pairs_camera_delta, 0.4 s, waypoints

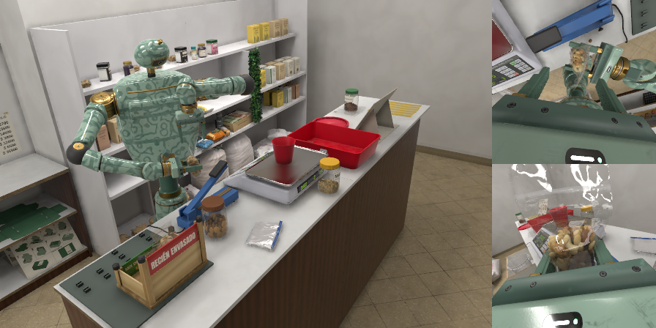R -208 1 1675, 96 -14 25, 29 40 -87, 54. L -224 -109 1621, 5 90 44, -95 18 -24, 84. Base. Camera 942, -5 -90 -44

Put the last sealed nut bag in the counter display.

R: position x=+0 y=+0 z=+0 grip=-1 | L: position x=-8 y=+42 z=+17 rotation rx=+0.1 ry=+0.0 rz=+0.0 grip=-40 | base forward=+0 left=+0 turn_left=+0.0
